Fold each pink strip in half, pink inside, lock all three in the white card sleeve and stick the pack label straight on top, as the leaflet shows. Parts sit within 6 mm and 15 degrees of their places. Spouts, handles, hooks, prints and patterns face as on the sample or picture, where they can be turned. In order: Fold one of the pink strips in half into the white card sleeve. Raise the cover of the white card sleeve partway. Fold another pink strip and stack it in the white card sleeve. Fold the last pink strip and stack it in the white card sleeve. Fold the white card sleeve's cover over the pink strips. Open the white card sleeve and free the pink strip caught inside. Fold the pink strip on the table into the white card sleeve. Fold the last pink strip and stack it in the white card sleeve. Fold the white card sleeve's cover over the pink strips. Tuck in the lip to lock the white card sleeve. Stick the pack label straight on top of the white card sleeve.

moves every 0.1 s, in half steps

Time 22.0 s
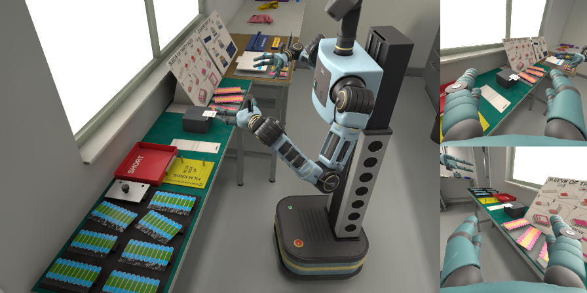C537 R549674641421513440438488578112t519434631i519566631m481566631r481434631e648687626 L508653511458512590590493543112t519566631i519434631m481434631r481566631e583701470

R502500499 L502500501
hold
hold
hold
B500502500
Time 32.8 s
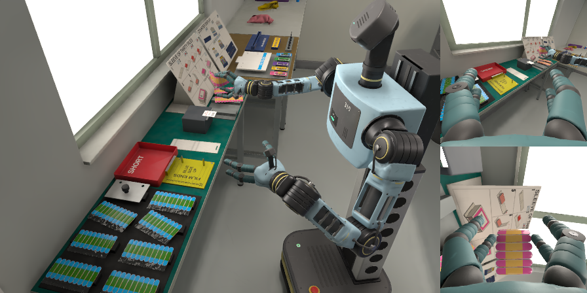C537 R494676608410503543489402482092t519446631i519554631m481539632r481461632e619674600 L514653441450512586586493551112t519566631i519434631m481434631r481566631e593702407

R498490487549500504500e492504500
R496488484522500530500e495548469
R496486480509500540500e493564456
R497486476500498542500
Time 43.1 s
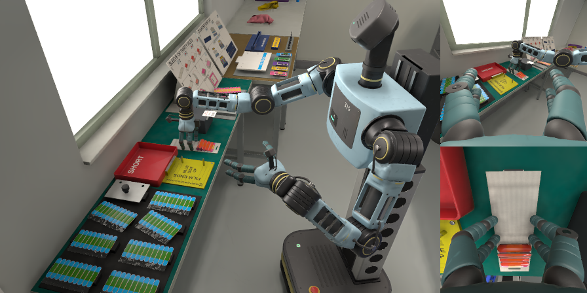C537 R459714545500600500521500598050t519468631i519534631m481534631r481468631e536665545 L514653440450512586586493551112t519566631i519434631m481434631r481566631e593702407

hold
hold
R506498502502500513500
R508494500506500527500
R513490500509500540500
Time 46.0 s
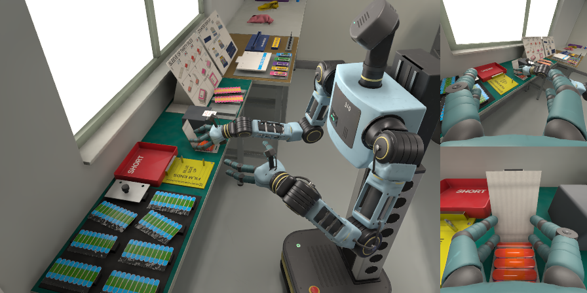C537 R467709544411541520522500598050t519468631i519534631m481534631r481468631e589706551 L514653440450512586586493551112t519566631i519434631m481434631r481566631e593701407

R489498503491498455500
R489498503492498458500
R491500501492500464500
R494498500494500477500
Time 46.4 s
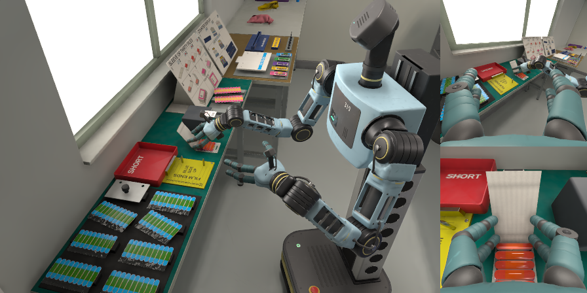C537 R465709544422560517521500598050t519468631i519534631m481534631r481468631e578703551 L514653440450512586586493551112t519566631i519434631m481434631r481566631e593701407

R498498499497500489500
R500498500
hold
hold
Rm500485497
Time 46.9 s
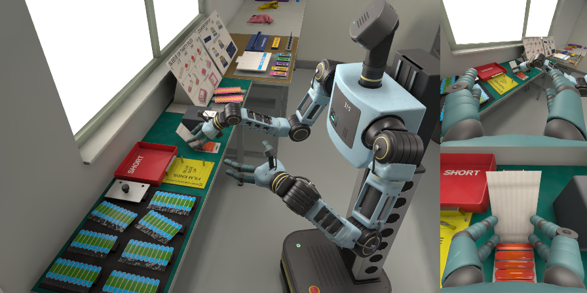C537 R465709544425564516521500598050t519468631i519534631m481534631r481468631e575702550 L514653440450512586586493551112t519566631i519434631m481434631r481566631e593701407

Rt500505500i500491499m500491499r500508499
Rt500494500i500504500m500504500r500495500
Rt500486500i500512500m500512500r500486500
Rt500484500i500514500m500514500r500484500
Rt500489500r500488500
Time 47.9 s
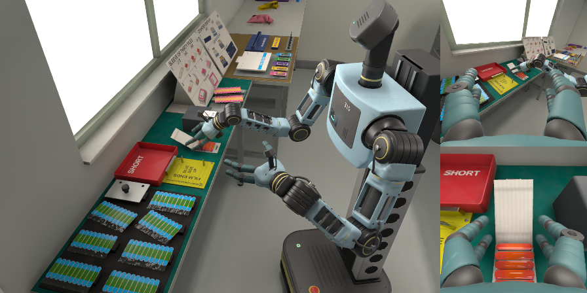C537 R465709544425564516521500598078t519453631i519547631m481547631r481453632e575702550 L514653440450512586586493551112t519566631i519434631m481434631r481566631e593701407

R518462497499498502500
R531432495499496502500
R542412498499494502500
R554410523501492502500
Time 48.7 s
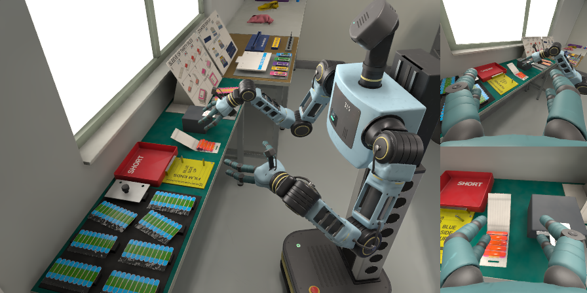C537 R479690554423562511515500599084t519450631i519550631m481550632r481451632e580703559 L514653440450512586586493551112t519566631i519434631m481434631r481566631e593701407

R558488626501492502500e561498560
R558490626501492502500
R558488626501492502500
R557488628501494502500
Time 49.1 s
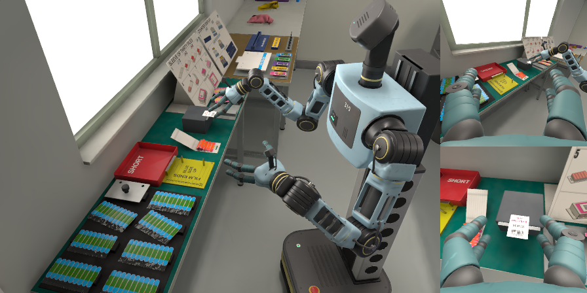C537 R488688575421561507509501600084t519450631i519550631m481550632r481451632e591702568 L514653440450512586586493551112t519566631i519434631m481434631r481566631e593701407

R558490626501494502500
R555494628501494504500
R555496628501494504500
R553500629501494504500
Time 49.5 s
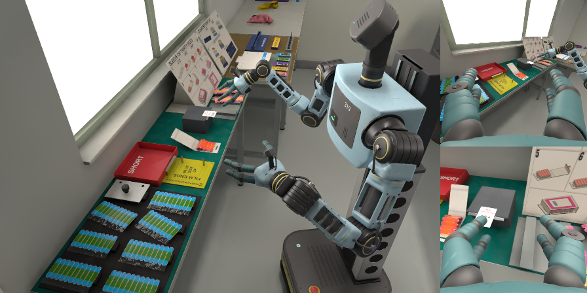C537 R498687599420559503504501600084t519450631i519550631m481550632r481451632e598701573 L514653440450512586586493551112t519566631i519434631m481434631r481566631e593701407

R551506628501494502500
R547512627501494502500
R545514627501494502500
R542516622501494502500
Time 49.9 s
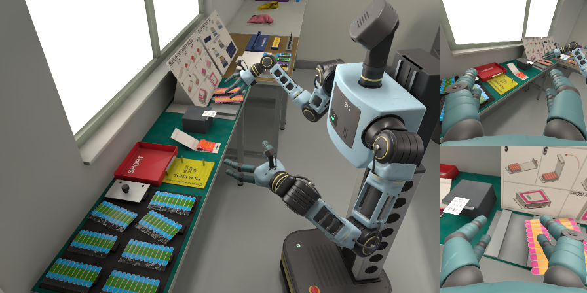C537 R506689621419558499500501600084t519450631i519550631m481550632r481451632e601698579 L514653440450512586586493551112t519566631i519434631m481434631r481566631e593701407

R540516610501494502500
R530512587
R521508561502498501500
R513504533
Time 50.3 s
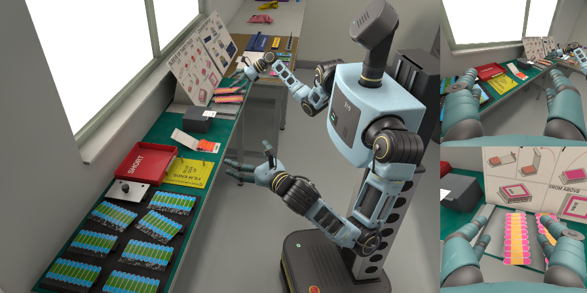C537 R511691635418557497497500600084t519450631i519550631m481550632r481451632e600694585 L514653441450512586586493551112t519566631i519434631m481434631r481566631e593701407

R506500514502500501500
hold
hold
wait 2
R503498497
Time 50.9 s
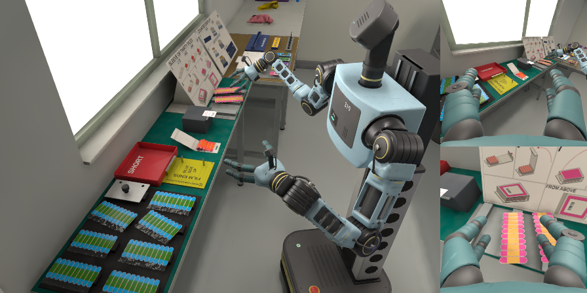C537 R511691636418557497497500600084t519450631i519550631m481550632r481451632e600694585 L514653441450512586586493551112t519566631i519434631m481434631r481566631e593701407

R502498494
hold
hold
hold
hold
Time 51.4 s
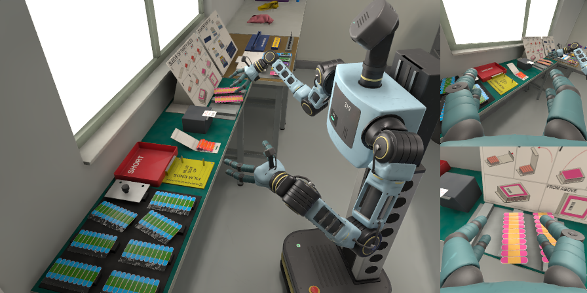C537 R511692636418557498497500600084t519450631i519550631m481550632r481451632e600694585 L514653441450512586586493551112t519566631i519434631m481434631r481566631e593701407

R496510499
R490522497
R480544496
R472558496
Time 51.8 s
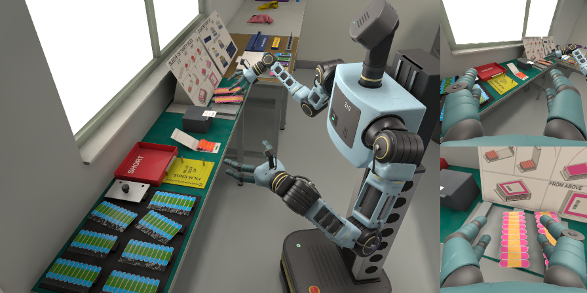C537 R509696636418557497497500600084t519450631i519550631m481550632r481451632e600694584 L514653441450512586586493551112t519566631i519434631m481434631r481566631e593701407

R472564496
R478558497500500500500
R487546496
R492534498
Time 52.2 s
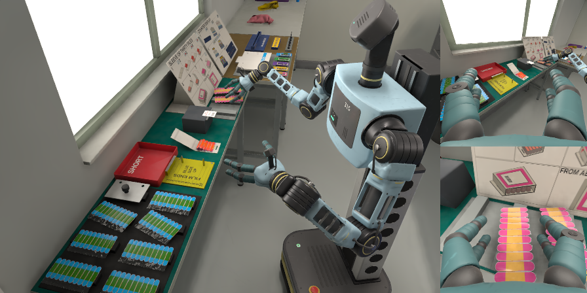C537 R505706635418557497497500600084t519450631i519550631m481550632r481451632e598696582 L514653441450512586586493551112t519566631i519434631m481434631r481566631e593701407

R499520498
hold
hold
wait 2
Rt500496500i500503500m500494501r500506501
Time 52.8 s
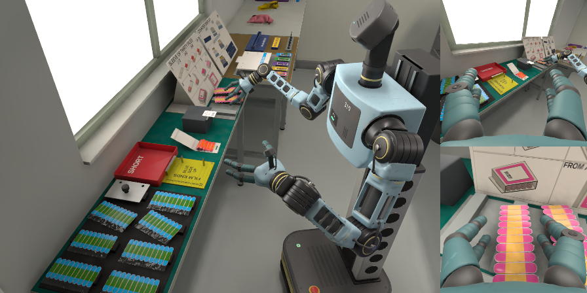C537 R504708635418557497497500600084t519450631i519550631m481550632r481451632e598696581 L514653441450512586586493551112t519566631i519434631m481434631r481566631e593701407

hold
Ri500503500
Ri500503500m500494501r500506501
Rt500499500m500494500r500506500
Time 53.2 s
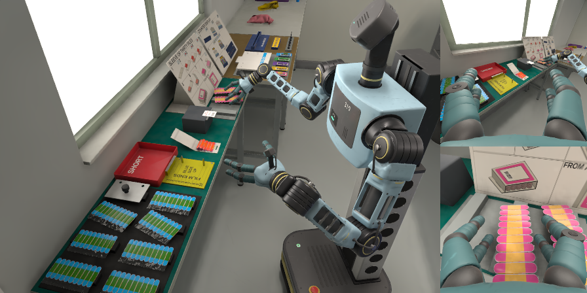C537 R504708635418557497497500600090t519446631i519552631m481544633r481456633e598696581 L514653441450512586586493551112t519566631i519434631m481434631r481566631e593701407

Rm500494500r500506500
Rm500494500r500506500
Rm500494500r500505500
Rm500494500r500506500
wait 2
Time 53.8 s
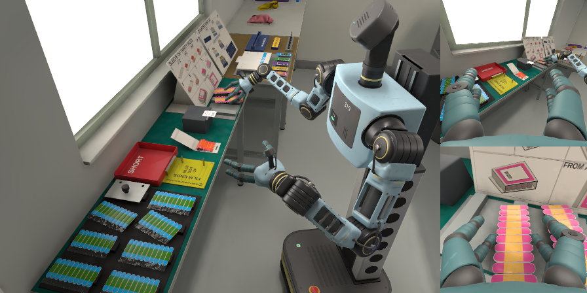C537 R504708635418557497497500600092t519446631i519554631m481539633r481461633e598696581 L514653441450512586586493551112t519566631i519434631m481434631r481566631e593701407

Re516490515
Re538478533
R502496501e557464547
Re561454554
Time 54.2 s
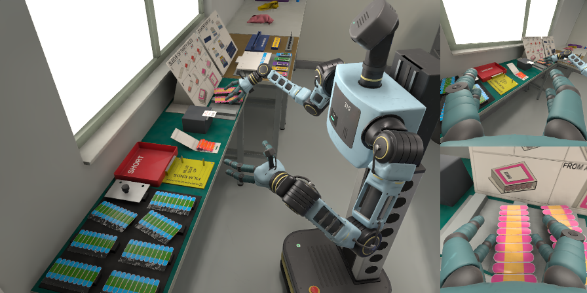C537 R504708635418557497497500600092t519446631i519554631m481539633r481461633e603694585 L514653441450512586586493551112t519566631i519434631m481434631r481566631e593701407

Re557446553
R497486497503504503500e545458537
R491472495508512509500e531480516
R485450493515520513500e520500496
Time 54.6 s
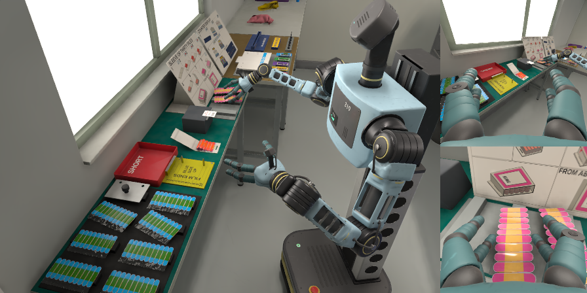C537 R503705635417556502501498600092t519446631i519554631m481539633r481461633e611687592 L514653441450512586586493551112t519566631i519434631m481434631r481566631e593701407

R481434492520526517500
R482422490523530520500
R483420488525534522500
R485424481527534523500
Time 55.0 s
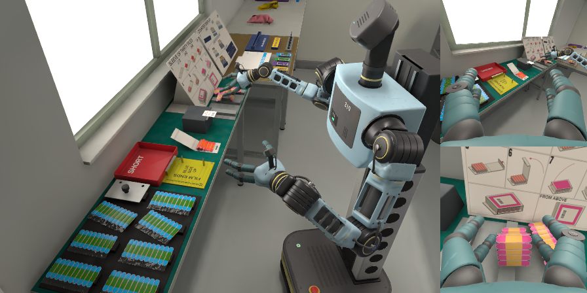C537 R500693635414545524519486597092t519446631i519554631m481539633r481461633e613689589 L514653441450512586586493551112t519566631i519434631m481434631r481566631e593701407

R485430468527534523500
R485442452525534522500
R486452437524534524500
R485462426525534522500
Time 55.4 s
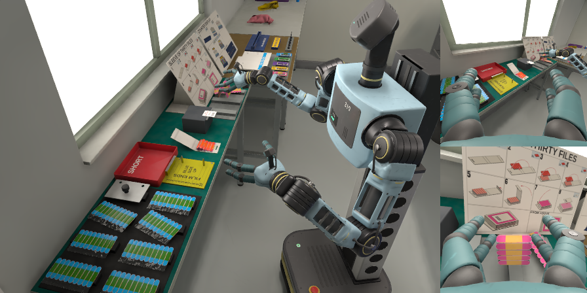C537 R497684627416529546540476589092t519446631i519554631m481539633r481461633e609698577 L514653441450512586586493551112t519566631i519434631m481434631r481566631e593701407

R485468418527534523500
R486470416527534523500
R486470416525534522500e442530340
R487474427522528517500e449514359
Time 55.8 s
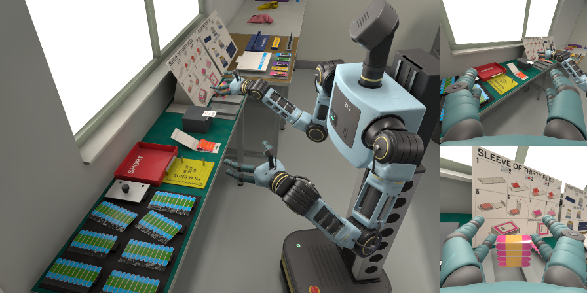C537 R495679614424511564559471575092t519446631i519554631m481539633r481461633e599707553 L514653440450512586586493551112t519566631i519434631m481434631r481566631e593701407

R488478442517522513500e465502395
R494486465512514508500e481498440
R499494483
hold
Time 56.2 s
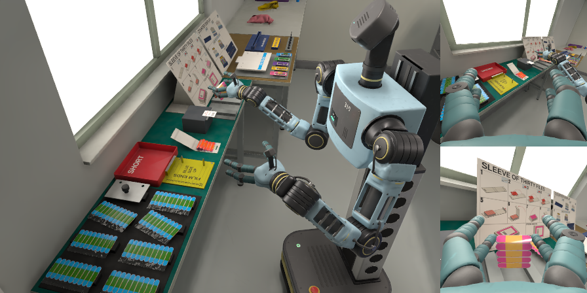C537 R493676608429504571566469568092t519446631i519554631m481539633r481461633e595707540 L514653440450512586586493551112t519566631i519434631m481434631r481566631e593701407

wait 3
R502498501
hold
R501498502
hold
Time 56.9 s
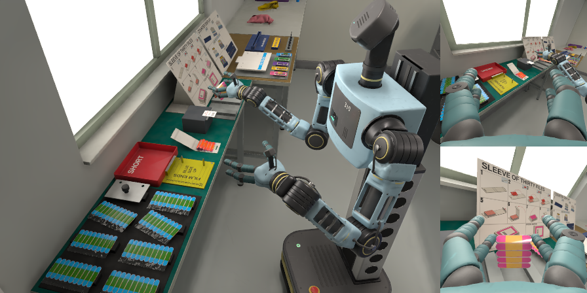C537 R493676608429504571567469568092t519446631i519554631m481539633r481461633e595707540 L514653440450512586586493551112t519566631i519434631m481434631r481566631e593701407

hold
hold
R502498501530498469500
R502498501563496438500
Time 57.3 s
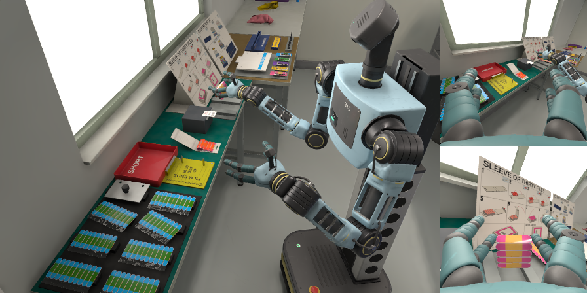C537 R493676608429504571563458565092t519446631i519554631m481539633r481461633e595707541 L514653440450512586586493551112t519566631i519434631m481434631r481566631e593701407

R504498501587496414500e537496605
R503498503596494406500
R502498501596494404500
R502498501596494404500
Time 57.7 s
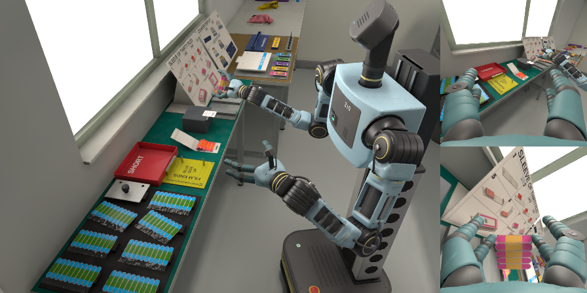C537 R493676608429503571523407527092t519446631i519554631m481539633r481461633e601706559 L514653440450512586586493551112t519566631i519434631m481434631r481566631e593701407

R500498500597496402500e519462615
R502498501592496409500
R500496494571500444500
R499492489548500487500
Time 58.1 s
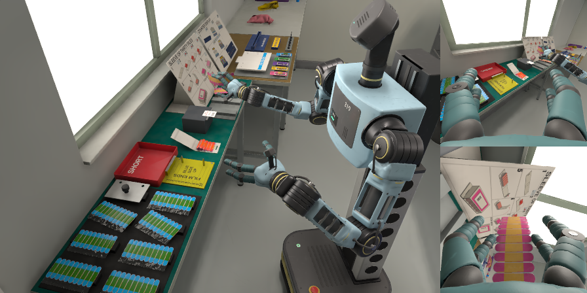C537 R493676608430500571479404479092t519446631i519554631m481539633r481461633e604700575 L514653441450512586586493551112t519566631i519434631m481434631r481566631e593701407

R497488482532500520500
R494486477523498534500e502512480
R495486475515496540500
R495486475508494542500
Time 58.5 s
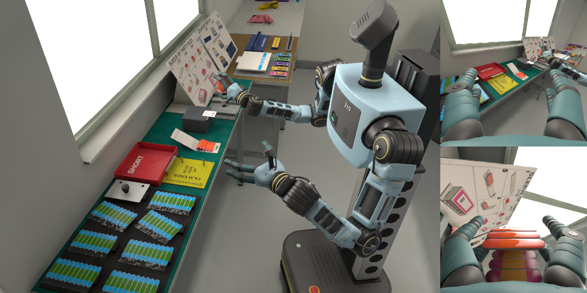C537 R492673605431478569497406467092t519446631i519554631m481539633r481461633e605701573 L514653440450512586586493551112t519566631i519434631m481434631r481566631e593702407

R496488478500492540500
R498488480492490539500
R498492487468480551500
R500494494444470567500
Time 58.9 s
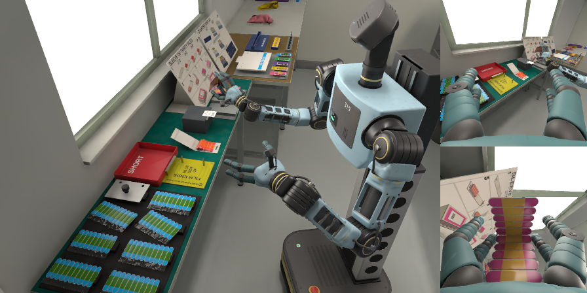C537 R491672602434467567524406477092t519446631i519554631m481539633r481461633e604702570 L514653440450512586586493551112t519566631i519434631m481434631r481566631e593702407

R501496498426462578500
R501498496422460577500
R501498484437470556500
R498498464453480530500e497508476
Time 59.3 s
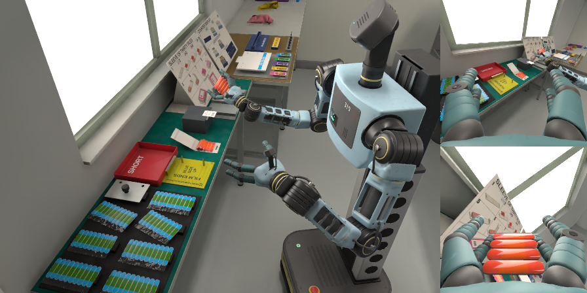C537 R491671600433468567559422521092t519446631i519554631m481539633r481461633e603703567 L514653440450512586586493551112t519566631i519434631m481434631r481566631e593702407

R495496440462486507500
R492494422463486497500
R491492412462486495500
R491492407460484494500
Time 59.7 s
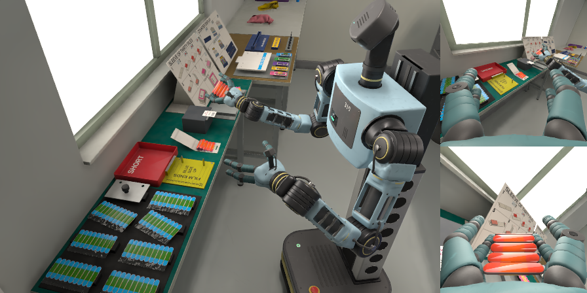C537 R490671588428483567556429542092t519446631i519554631m481539633r481461633e602706559 L514653440450512586586493551112t519566631i519434631m481434631r481566631e593702407

R489492405458484494500e473508446
R489492405457484491500
R489494407457484491500
R489494407458482494500
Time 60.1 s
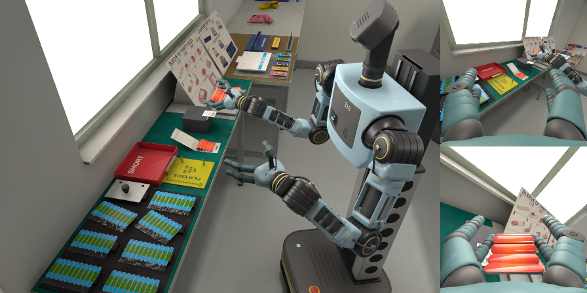C537 R488671574423500563550438561092t519446631i519554631m481539633r481461633e597707550 L514653440450512586586493551112t519566631i519434631m481434631r481566631e593701407

R489494407458482494500
R488494409458484494500e464496441
R489496411458484494500e464494441
R489500413458484494500e467490442
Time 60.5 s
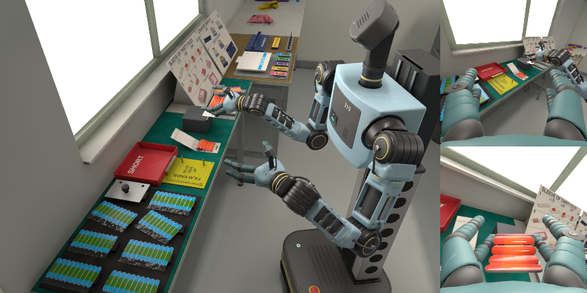C537 R485670556417519552540456580092t519446631i519554631m481539633r481461633e591706539 L514653440450512586586493551112t519566631i519434631m481434631r481566631e593702407

R490514422458484494500e480490448
R491530434457484491500
R494554452457484491500e510498482
R496572465456484493500e519504512
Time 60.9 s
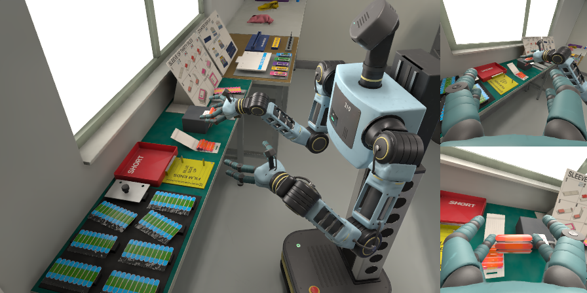C537 R483677545414534538531476592092t519446631i519554631m481539633r481461633e589705532 L514653440450512586586493551112t519566631i519434631m481434631r481566631e593701407

R497582474458484494500e528508523
R496582478460486494500e530506519
R497570482466488494500
R500552487475492494500
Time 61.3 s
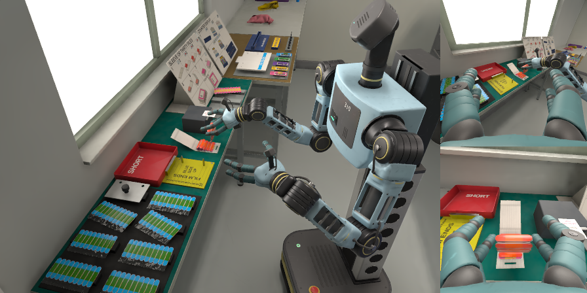C537 R482689541413543524524494597092t519446631i519554631m481539633r481461633e594706535 L514653440450512586586493551112t519566631i519434631m481434631r481566631e593701407

R502530494
hold
R502504501498498499500
hold
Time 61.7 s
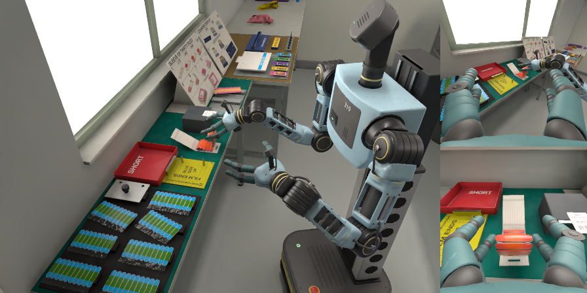C537 R482693540413546519521500598092t519446631i519554631m481539633r481461633e596706535 L514653440450512586586493551112t519566631i519434631m481434631r481566631e593701407

hold
hold
hold
R491508503499500498500
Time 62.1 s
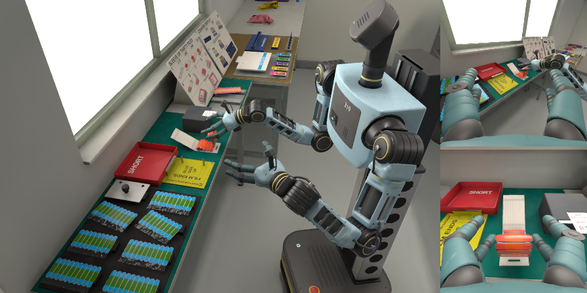C537 R482693540413546519521500598092t519446631i519554631m481539633r481461633e596706535 L514653440450512586586493551112t519566631i519434631m481434631r481566631e593701407

R480520504499500496500
R469530507499500491500
R462536509497500489500
R457538510497500489500
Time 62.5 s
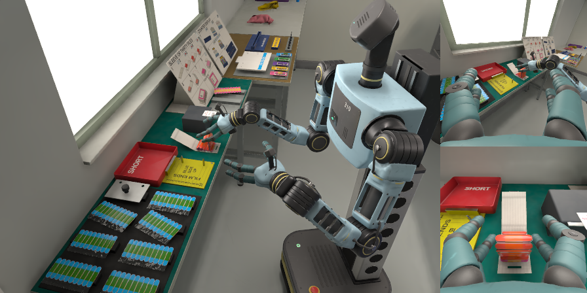C537 R476698541415550518521500598092t519446631i519554631m481539633r481461633e592706535 L514653440450512586586493551112t519566631i519434631m481434631r481566631e593701407

R459540511497500489500
R464540510497500489500
R472540508497500489500
R481534507499500491500
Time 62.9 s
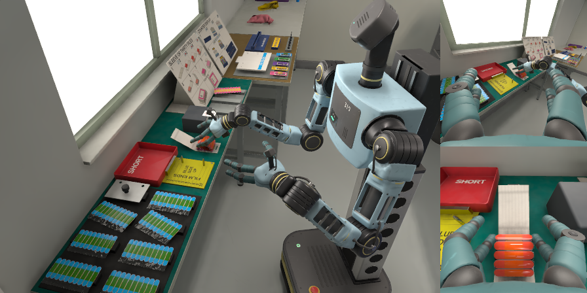C537 R470705543419556518521500598092t519446631i519554631m481539633r481461633e585705535 L514653440450512586586493551112t519566631i519434631m481434631r481566631e593701407

R489528503e489500509
R496524501
R498520501
R500512500
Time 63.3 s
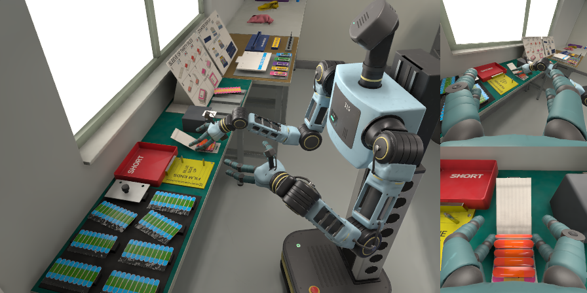C537 R469709543420557518521500598092t519446631i519554631m481539633r481461633e584705536 L514653440450512586586493551112t519566631i519434631m481434631r481566631e593702407

hold
R502502501
hold
hold
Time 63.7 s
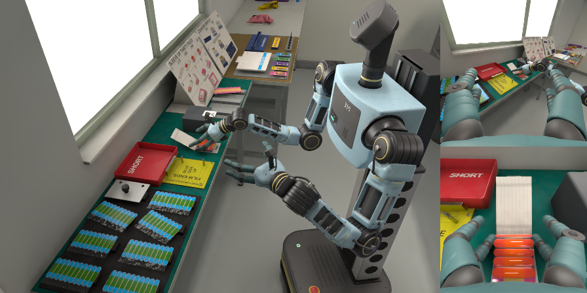C537 R469710543420557518521500598092t519446631i519554631m481539633r481461633e585705537 L514653440450512586586493551112t519566631i519434631m481434631r481566631e593702407

hold
hold
Rt500505500i500496500m500504499r500496499
R502498501
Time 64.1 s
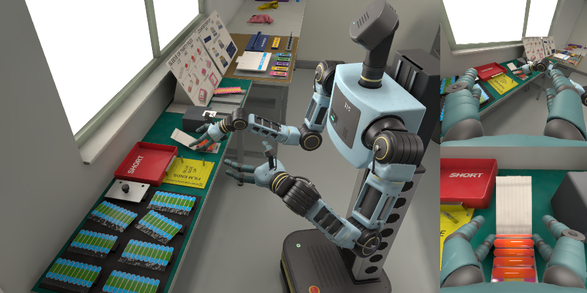C537 R469710543420557518521500598089t519448631i519553631m481540632r481460633e585705537 L514653440450512586586493551112t519566631i519434631m481434631r481566631e593702407

hold
Rt500504500i500496500m500502499r500497499
Rt500501500i500499500m500503499r500497499
Rt500505501i500493501m500496500r500503500
Rt500501500i500498500m500504500r500496500
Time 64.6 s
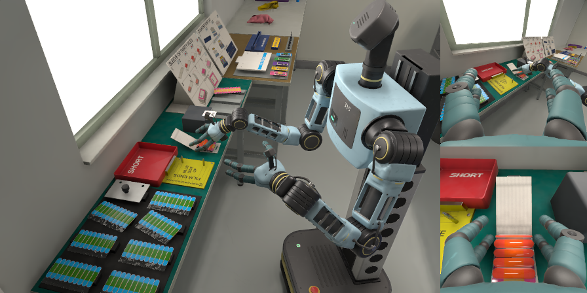C537 R469710543420557518521500598079t519453632i519548632m481543631r481457632e585705537 L514653440450512586586493551112t519566631i519434631m481434631r481566631e593702407

hold
hold
R509482499t500497499i500503499m500506499r500495499
R518462497500498500500t500497500
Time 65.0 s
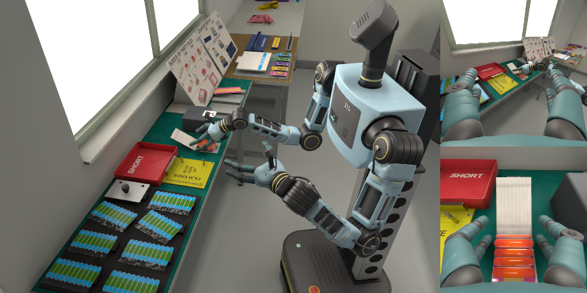C537 R470709543420557517521500598080t519452631i519548631m481548631r481452631e585705536 L514653440450512586586493551112t519566631i519434631m481434631r481566631e593702407

R531432493500496500500
R543412496500494500500r500498500
R553404518500492500500i500501500e497500511
R557412547500492500500e496502528
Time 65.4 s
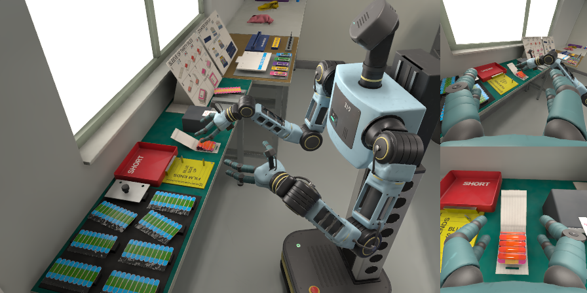C537 R477695543419557515518500598084t519450631i519550631m481550631r481450631e585705536 L514653440450512586586493551112t519566631i519434631m481434631r481566631e593702407

R552436583500492500500e503504547
R548462611500492500500e510504557
R543480628500492500500e516504563
R543488632500494500500e518502566
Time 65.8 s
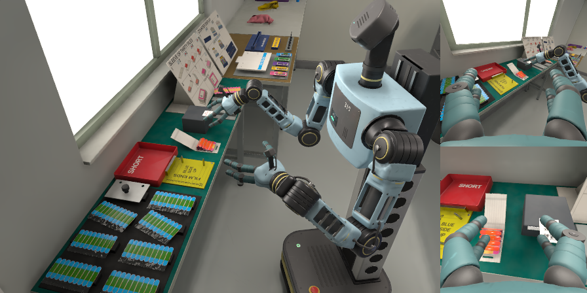C537 R483689558419557511513500599084t519450631i519550631m481550631r481450631e586706545 L514653440450512586586493551112t519566631i519434631m481434631r481566631e593701407

R543490634500494500500
R541488634500494500500
R541488634500494500500
R541490632500494500500
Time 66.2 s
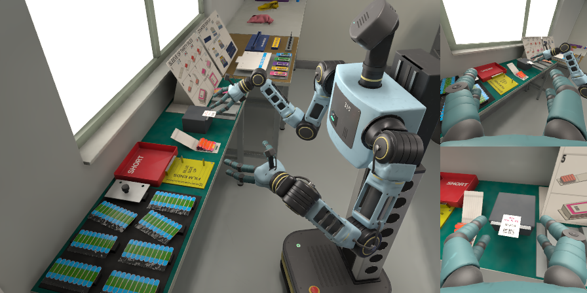C537 R490687580419558507509501600084t519450631i519550631m481550631r481450631e589705555 L514653440450512586586493551112t519566631i519434631m481434631r481566631e593702407

R541490632502494501500
R541490632502494501500
R541490634502494501500
R541492634500494500500
